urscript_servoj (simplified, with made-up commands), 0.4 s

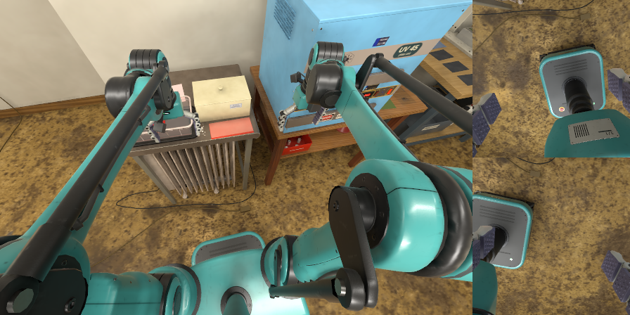R joints 20 3 109 0 90 -20, 434 -327 258, 0 0 -100, 0 -100 0, 116. L joints -13 5 105 0 90 13, 466 81 277, 0 0 -100, 0 -100 0, 116. Torso joints 142. Camera 39 -16 813, 49 -11 -86, -22 -97 0
right: servoj([0.3548, 0.0557, 1.9038, 0.0005, 1.5709, -0.3544])
right: rq_move(0)
left: servoj([-0.2201, 0.0839, 1.8405, -0.0006, 1.5707, 0.2198])
left: rq_move(0)
set_torso([0.142])

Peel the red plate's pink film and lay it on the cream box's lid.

right: servoj([0.3539, 0.0527, 1.8987, 0.0005, 1.5707, -0.3535])
left: servoj([-0.2215, 0.0816, 1.8338, -0.0006, 1.5706, 0.2210])
set_torso([0.100])
